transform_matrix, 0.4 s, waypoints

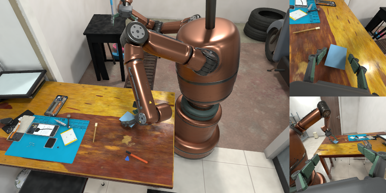R 604 -125 291, -11 96 -27, 98 15 13, 138. L 474 435 43, 62 -35 -70, -49 -87 0, 87. Camera 317 1023 842, 9 -68 -72, -99 -13 0
right matrix: -0.165 0.980 -0.115 0.604 0.248 0.154 0.956 -0.125 0.955 0.129 -0.269 0.291; gripper: 0.138
left matrix: 0.608 -0.492 0.623 0.474 -0.343 -0.871 -0.353 0.435 0.716 0.000 -0.698 0.043; gripper: 0.087

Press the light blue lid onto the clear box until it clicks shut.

right matrix: -0.165 0.980 -0.115 0.604 0.248 0.154 0.956 -0.125 0.954 0.129 -0.269 0.291
left matrix: 0.608 -0.492 0.623 0.469 -0.343 -0.871 -0.353 0.438 0.716 0.000 -0.698 0.065; gripper: 0.138
